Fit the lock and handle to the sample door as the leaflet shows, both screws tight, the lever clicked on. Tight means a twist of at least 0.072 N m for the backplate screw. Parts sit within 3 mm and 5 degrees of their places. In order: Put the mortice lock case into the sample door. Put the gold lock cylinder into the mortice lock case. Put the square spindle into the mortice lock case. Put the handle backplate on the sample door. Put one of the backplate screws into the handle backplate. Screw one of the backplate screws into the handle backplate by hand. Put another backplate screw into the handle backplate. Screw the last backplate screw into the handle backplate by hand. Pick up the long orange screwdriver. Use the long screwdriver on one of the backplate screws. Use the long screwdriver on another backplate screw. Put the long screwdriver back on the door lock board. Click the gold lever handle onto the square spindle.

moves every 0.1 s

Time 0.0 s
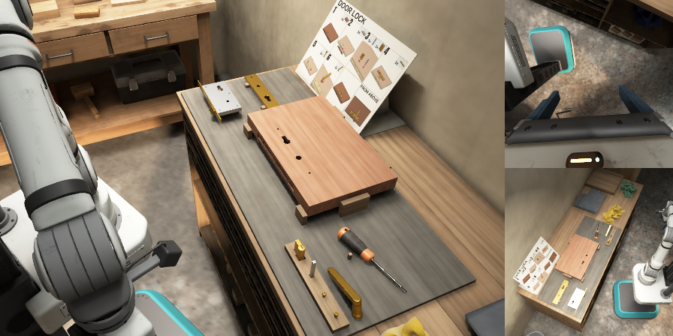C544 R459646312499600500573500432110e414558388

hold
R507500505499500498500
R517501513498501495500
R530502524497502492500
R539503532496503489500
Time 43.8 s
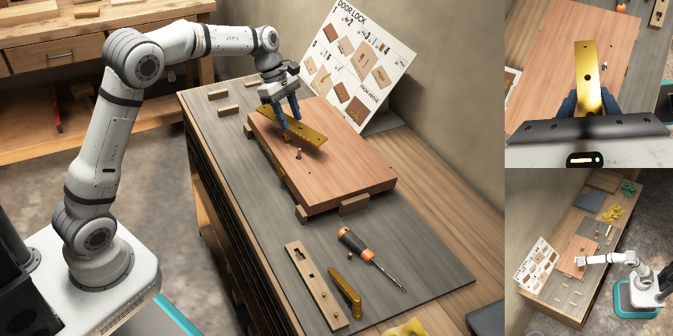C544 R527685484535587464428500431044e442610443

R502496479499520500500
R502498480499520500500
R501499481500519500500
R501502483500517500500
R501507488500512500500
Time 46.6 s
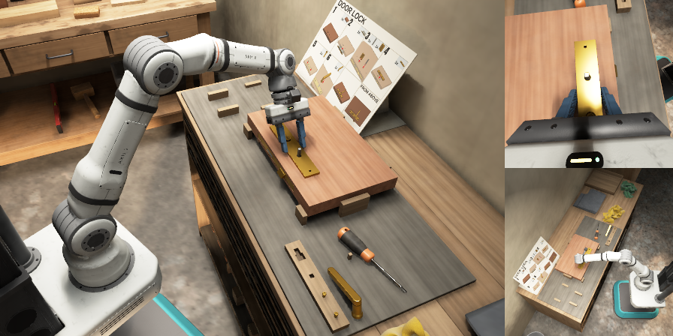C544 R528698473520586453408500462044e450615445

hold
hold
hold
hold
R498490503
R496480505501499501500
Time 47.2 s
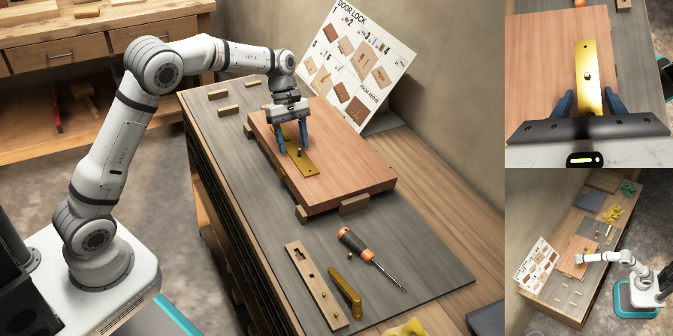C544 R528698473519586453408500462058e450615445

R497473495502497502500
R500475477503494504500
R503480459504492506500
R505483450505491507500
R506487445506490508500
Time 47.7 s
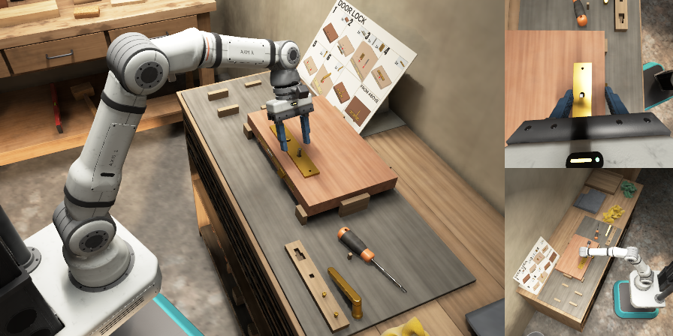C544 R528687461517590460412496452058e445608434

R506490443506489507467
R506494443506489507500
R506496444505490507500
R507498443505490507500
R507499443506489506500
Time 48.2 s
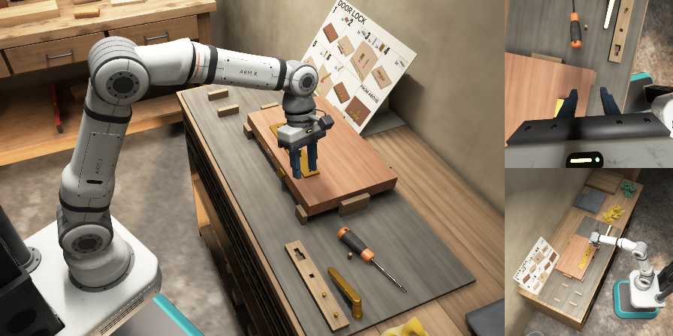C544 R531684432512595472423491436037e440603419

R506500442506489506500
R506501443506489506500
R507504444506489505500
R507507444506488504500
R506512444506489504500
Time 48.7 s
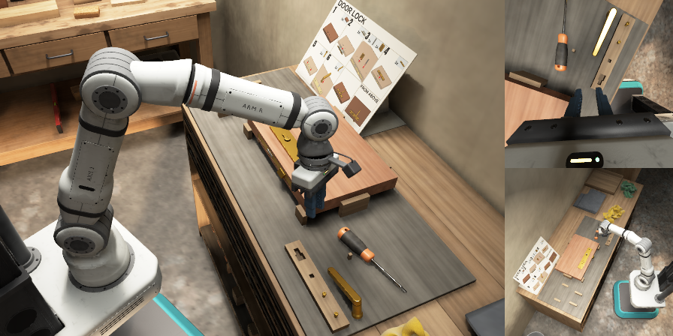C544 R535685404507599485438492422025e441603408

R506517445506489504500
R505523447506489504500
R505526450506490504500
R505529455505491503500
R504531462504492503500
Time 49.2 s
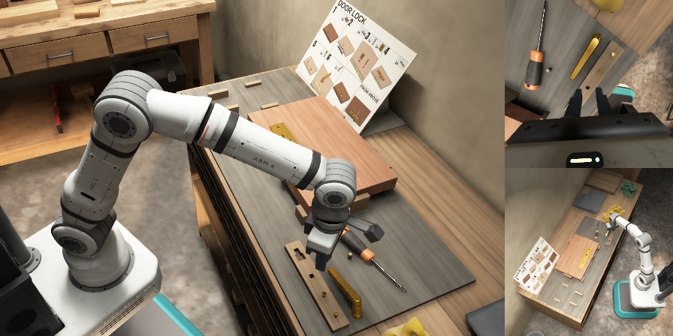C544 R537695380502600496452498412025e451608397

R502530475503495502500
R501525487
R500514495500499500500
R500505499
hold
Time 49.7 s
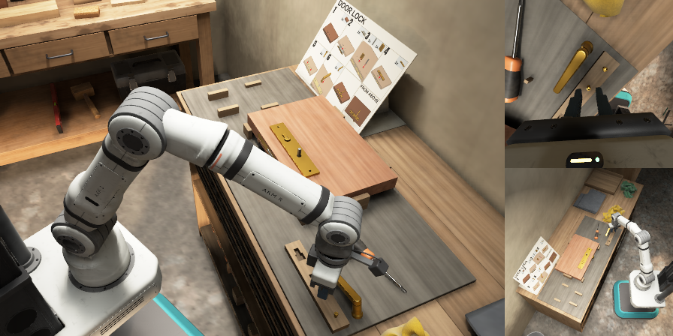C544 R538707371499600500458500409025e456611392

hold
hold
R500505500500500499500
R501511499
R501513499
R501510499
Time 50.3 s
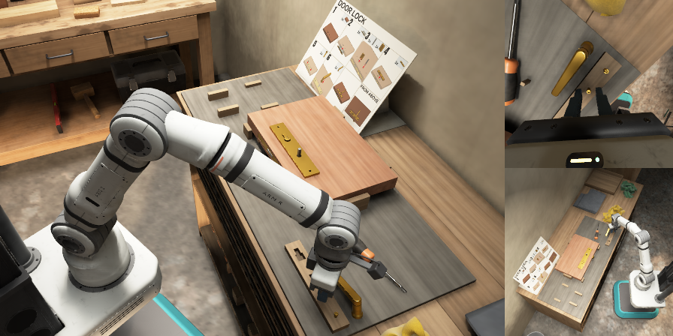C544 R538710371500600500458500409025e457612392

R500505500
R500502500
hold
R500500500499500500475
hold
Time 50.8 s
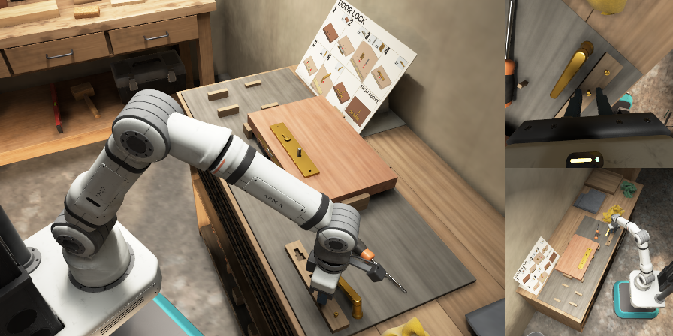C544 R538712371500600500458500409025e457612392

hold
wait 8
R500501500
hold
hold
R499489501
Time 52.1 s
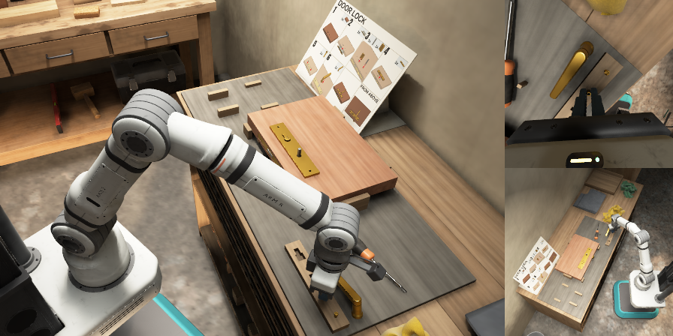C544 R538712371500600499458499409008e457612392

R499477505500498500500
R497468517500493500500
R495467531501487500500
R493471542500483500500
R493474547500480500500
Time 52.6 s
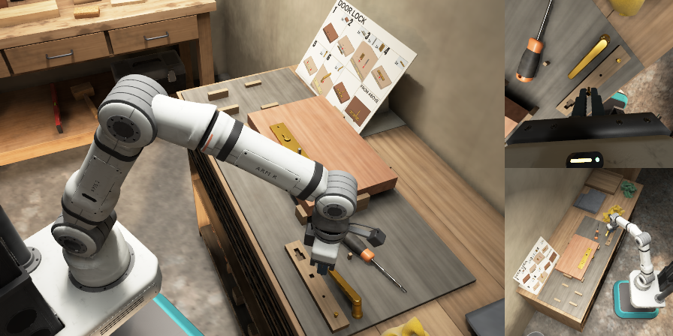C544 R536698381501600499472499404008e450607398

R493479549500479500500
R492482548501479501500
R491485548501480501500
R492486548500480500500
R493490549500479500500
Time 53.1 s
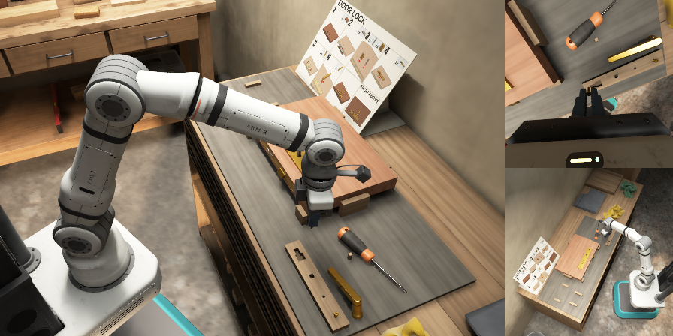C544 R532689406500600499508499400008e444604406

R493493548500479500500
R493497548501479500500
R492498548501480500500
R492499548500480500500
R492500548500480501500
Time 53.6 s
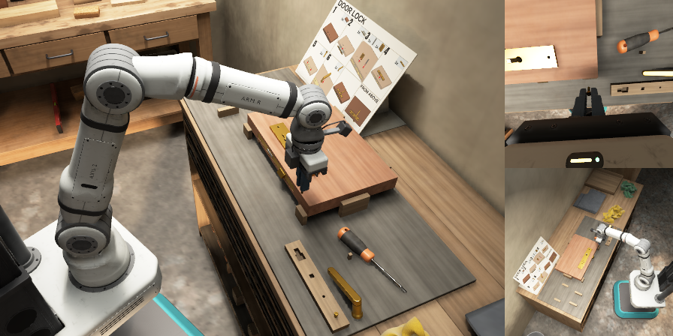C544 R529687430501600499543499410008e441603413

R492501548500479501500
R492501548501479500500
R492500548501479500500
R492499548500480500500
R493499548500480500500
